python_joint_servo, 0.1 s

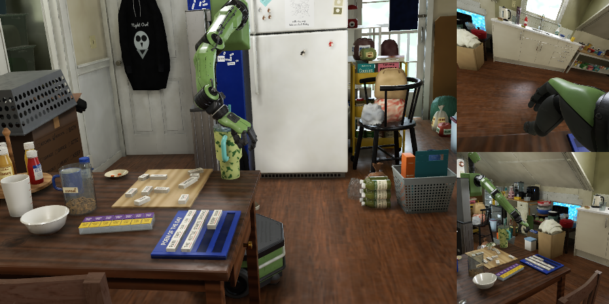R joints -48 67 30 54 100, 120 -711 182, 14 26 -96, 87 -49 -1, 30, tips 15 24 125, 23 70 126, 7 70 125, -10 40 66. Torso joints 836. Base. Camera 222 -2385 653, -9 96 -28, 99 8 -7
arm.servo_j([-0.844, 1.174, 0.529, 0.947, 1.749])
arm.gripper.move(0.030)
arm.move_thumb(0.015, 0.024, 0.125)
arm.move_index(0.023, 0.070, 0.126)
arm.move_middle(0.007, 0.070, 0.125)
arm.move_ring(-0.010, 0.040, 0.066)
torso.move(0.836)
base.move(0.000, 0.000, 0.000)

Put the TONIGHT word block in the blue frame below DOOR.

arm.servo_j([-0.842, 1.174, 0.527, 0.949, 1.748])
arm.gripper.move(0.031)
arm.move_thumb(0.016, 0.024, 0.125)
arm.move_index(0.023, 0.069, 0.126)
arm.move_ring(-0.010, 0.041, 0.065)
base.move(-0.056, 0.000, -0.007)
